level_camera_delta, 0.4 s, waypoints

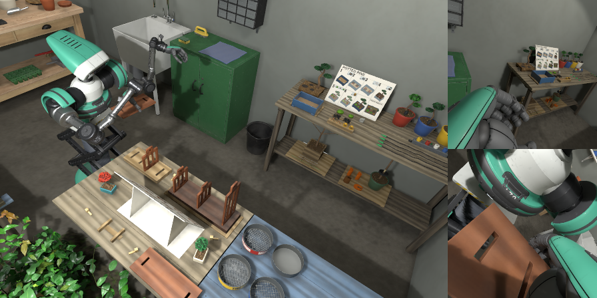R -445 1035 1388, 17 97 17, -78 2 63, 96, tips 17 -20 120, 21 114 119, 4 111 122, -13 111 120, -28 102 104. L -193 941 1807, 60 58 -55, -73 12 -67, 29, tips 15 -24 124, 21 -69 125, 4 -69 125, -12 -69 122, -28 -72 109. Base. Camera 2112, 6 69 72, 100 -9 0

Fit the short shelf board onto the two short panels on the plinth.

R501500500500501501500t498514504i500491504m500491501r500495501l500500500 L501500500500500500501t501500500r500500500l500500500 B536602377
